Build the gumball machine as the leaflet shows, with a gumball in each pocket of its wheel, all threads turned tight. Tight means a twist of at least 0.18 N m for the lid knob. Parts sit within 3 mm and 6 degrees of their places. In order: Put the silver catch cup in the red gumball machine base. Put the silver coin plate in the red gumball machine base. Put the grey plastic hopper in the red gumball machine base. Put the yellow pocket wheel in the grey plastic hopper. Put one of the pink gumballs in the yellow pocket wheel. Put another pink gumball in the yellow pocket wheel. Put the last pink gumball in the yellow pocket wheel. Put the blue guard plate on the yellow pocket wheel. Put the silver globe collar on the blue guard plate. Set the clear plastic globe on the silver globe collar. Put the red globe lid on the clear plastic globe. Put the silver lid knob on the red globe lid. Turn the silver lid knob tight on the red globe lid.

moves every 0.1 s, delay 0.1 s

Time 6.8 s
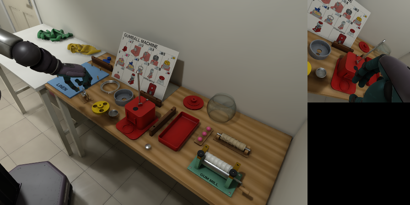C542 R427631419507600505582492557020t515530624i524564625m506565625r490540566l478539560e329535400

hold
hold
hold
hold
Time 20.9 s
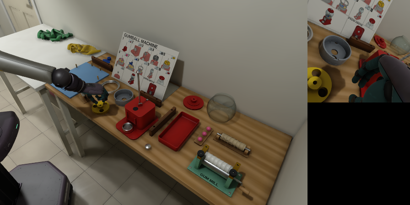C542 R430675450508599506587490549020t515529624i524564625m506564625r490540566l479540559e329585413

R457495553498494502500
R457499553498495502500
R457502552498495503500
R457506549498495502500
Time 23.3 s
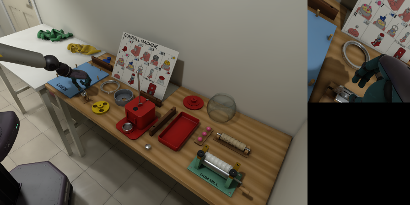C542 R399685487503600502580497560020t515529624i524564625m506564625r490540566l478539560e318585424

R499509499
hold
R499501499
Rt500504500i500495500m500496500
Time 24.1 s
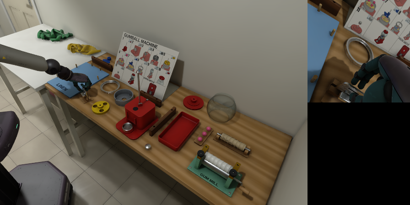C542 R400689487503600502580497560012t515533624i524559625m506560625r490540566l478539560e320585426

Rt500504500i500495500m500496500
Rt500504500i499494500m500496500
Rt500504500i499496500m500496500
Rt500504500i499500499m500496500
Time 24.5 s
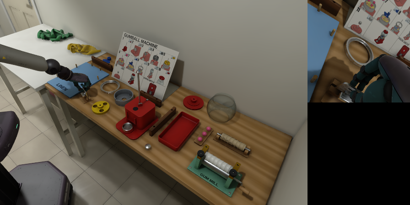C542 R400689487503600502580497560003t515537624i524554626m506555625r490540566l478539560e320585426

Rt500502500i499497499m500499500
Rt500507497i499494498m500498498r500500499l501501499
Rt501512495i499491497m500495497r500500497l501500497
R499498499t501514494i498491496m500494496l501501497
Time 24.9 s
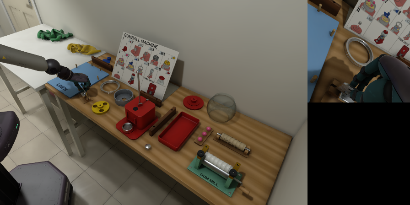C542 R400689487503600502580497560001t515538624i524553626m506554625r490540565l479539559e320585426

R499492499t501514495i498491497r500500497
R499485499i498492497m499494497r500500497l501500498
R500481499l500500498
R500482499i498493497r500500497l500500498
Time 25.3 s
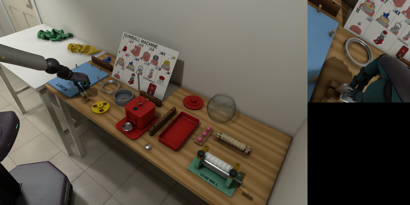C542 R399687487503600502580497560000t515539624i524552626m507554624r490540562l479540556e319585425

R500487499
Rt502514495r500501497l500501498
hold
hold
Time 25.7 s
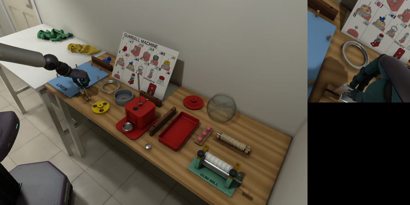C542 R400682487503600502580497560000t515539624i524552625m506554625r490541559l478540553e317584423

R507495491r500501498l500501498
R516491483500500501500
R527486472500499502500
R534483465500498503500
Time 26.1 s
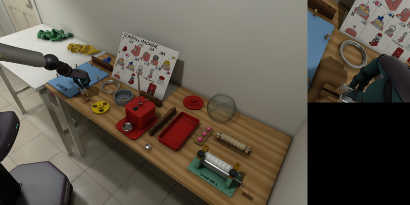C542 R403681484502600502580497560000t515539624i524552625m506554625r490542557l478541551e319584421

R539483459500497503500r500501499
R541483457500497503500
R542485456500497503500
R543486456500497503500
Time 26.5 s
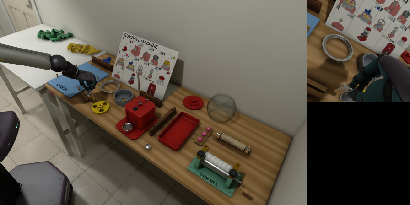C542 R415676472499600501579500562000t515539624i524552625m506554625r490542556l478542551e324585418

R543487455500497503500
R543487455500497503500
R543488455499497504500
R544488456499497504500
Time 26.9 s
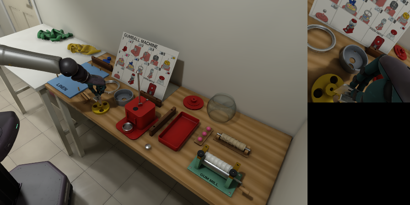C542 R430671457495600501576503565000t515539624i524552625m506554625r490543556l478542551e334587416

R545489457499497504500
R546489459499497503500
R548490462499497503500e547528494
R550491466500497503500e550535494
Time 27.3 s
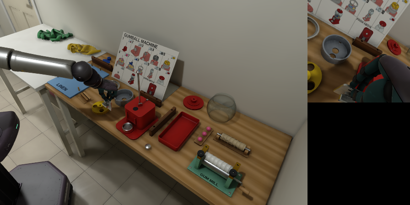C542 R446668442490599499573508568000t515539624i524552625m506554625r490543556l478542551e348593413

R550492473500498503500
R548494480500498502500t503514495
R539495487
R529496493
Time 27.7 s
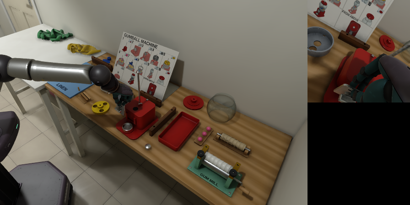C542 R466665431486599498570511570000t515539624i524552625m506554625r490543556l478542551e369611410

R516496497
R507497499
hold
hold
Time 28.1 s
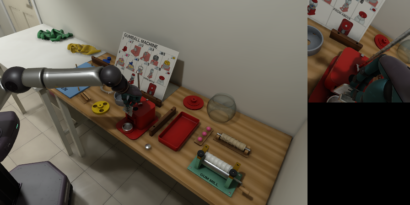C542 R472664430486599498570511570000t515538624i524552625m506554625r490543556l478542551e374616409

hold
hold
hold
R498499500
hold
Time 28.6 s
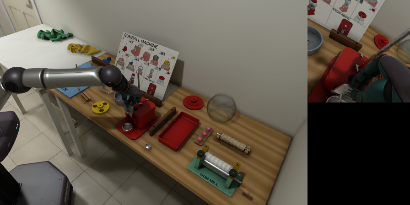C542 R472664430486599498570511570000t515538624i524552625m506554625r490543556l478542551e374616409

hold
hold
R499500500501500496500
R499500500502500492500
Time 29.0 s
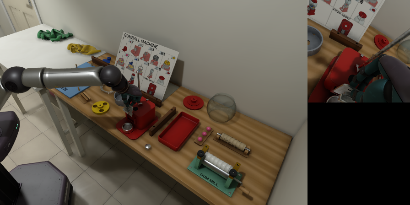C542 R472664430486599499570511570000t515538624i524552625m506554625r490543556l478542551e374616409

R498500499502500489500
R498499499502500489500
hold
R499499500501500496500
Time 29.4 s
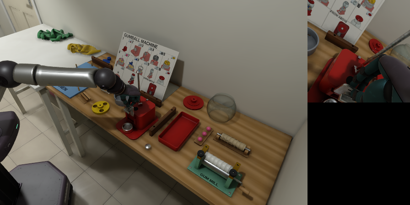C542 R472665430499600501571500570000t515538624i524552625m506554625r490543556l478542551e367608408

hold
hold
R499499499
hold
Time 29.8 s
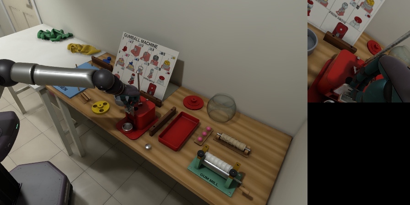C542 R472665430500600502571499570000t515538624i524552625m506554625r490543556l478542551e367608408

R500500500501500499500
R500501501502500497500
R500503500
R499505500
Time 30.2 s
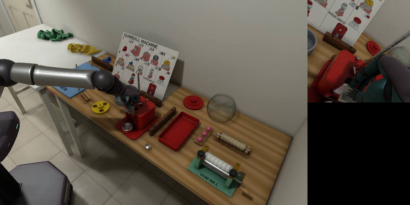C542 R472665431502600503571497570000t515538624i524552625m506554625r490543556l478542551e366607408

R499507500
R499508500
hold
hold
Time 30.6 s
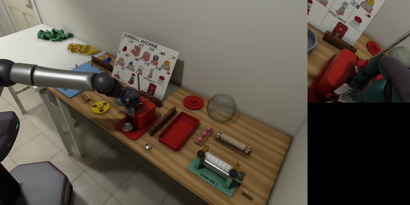C542 R472668431503600503571496570000t515538624i524552625m506554625r490543556l478542551e366607408

hold
hold
R499505500
R499512499499500500500
R499516499
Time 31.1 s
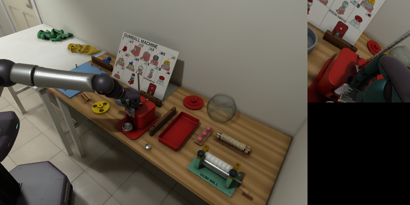C542 R473670431503600503571496570000t515538624i524552625m506554625r490543556l478542551e366608407

R499515499
R499510500
R499504499500501500500
Rt503515495i498493498
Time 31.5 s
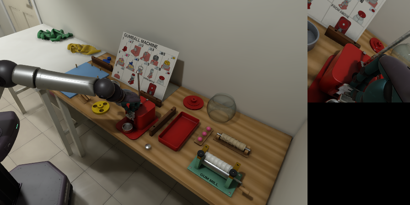C542 R473675431502600502571497570000t515538624i524552625m506554625r490543556l478542551e367608407

hold
R499499500
Rt502511496i498494498m500495498
Rt501504499i499498499m500498499
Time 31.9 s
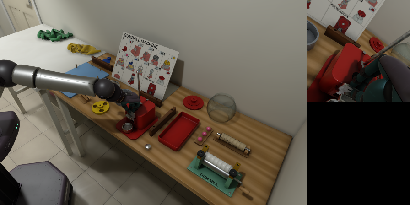C542 R473675431502600502572497570000t516539624i524552626m506554625r490543556l478542551e367608408

Rt500499500i500501500m500501500
Rt500497500i500504500m500503500
Rt500495500i500507501m500505500
Rt500494500i500510500m500506500r500500503l501498502
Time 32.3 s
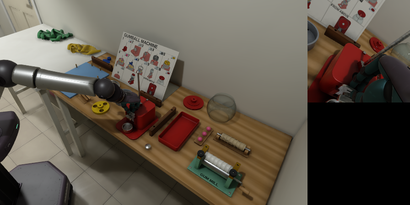C542 R473675431502600502572497570004t515536624i524555626m506556625r490543556l478542551e367608408

Rt500497500i500506499m500504500r500499504l501498506
Ri500502499r500498507l500499504
R498498499r500499504l500499503
R497490497i500499500r500500504l500500502
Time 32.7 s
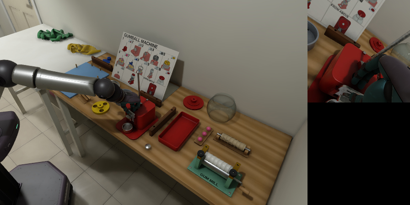C542 R472675431502600502572497570014t515532624i524562626m506561625r490541562l478540556e367608408

R495480495r500500502
R492473491r500500502l501500502
R489471490t500497500i500503500m500504500r500500502
R486474493501504499500r500500502l500500502
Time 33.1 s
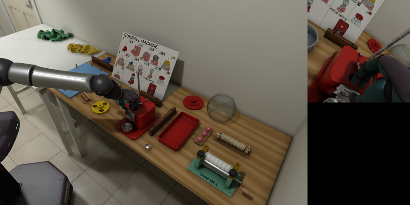C542 R470667428503600502572497570015t515532624i524561626m506561625r490541565l479539558e364605407

R484480501502510498500r500499501
R482489515502516497500r500499501l500500501
R481496529503519496500
R481502539503521495500
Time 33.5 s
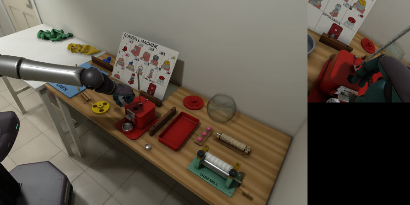C542 R466662431505600504580493560020t515530624i524564626m506565625r490540566l478539559e357599408

R482505543503522494500
R484507546503523494500
R485509547502523494500
R485511548502522494500e474502556
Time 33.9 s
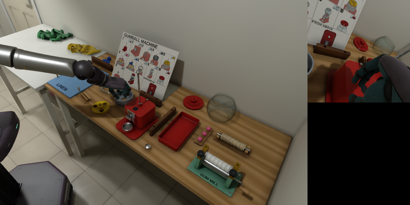C542 R460664446513599505592486536020t515530624i524564626m506565625r490540566l479539560e346593418

R484513549502522493500
R483517549501522493500
R481520550501522493500
R479525549500522493500
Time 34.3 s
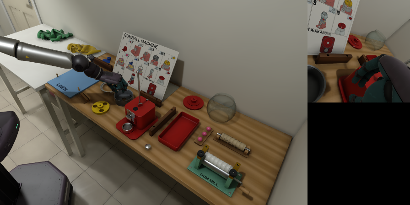C542 R455670463522598502597478510020t515530624i524564626m506565625r490540566l479539560e336595440

R476528547500522493500
R475529545499521493500
R476529541499519494500
R480526533499513496500
